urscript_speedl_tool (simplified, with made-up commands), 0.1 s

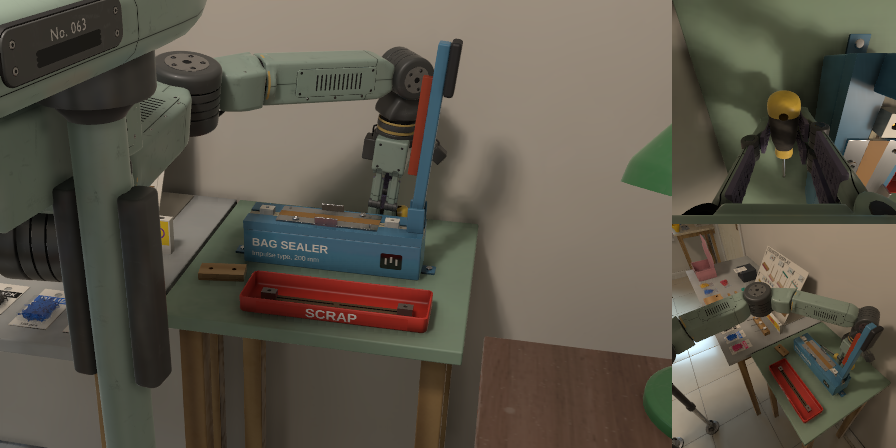R 92 594 1341, -10 99 2, -19 0 -98, 31. Base. Camera 642, 1 41 91, 100 -3 0

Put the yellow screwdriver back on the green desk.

speedl(in_tool([0.020, 0.002, 0.071, 0.00, 0.24, 0.01]), a=5)
rq_move(253)
set_base([0.000, 0.000, 0.00])
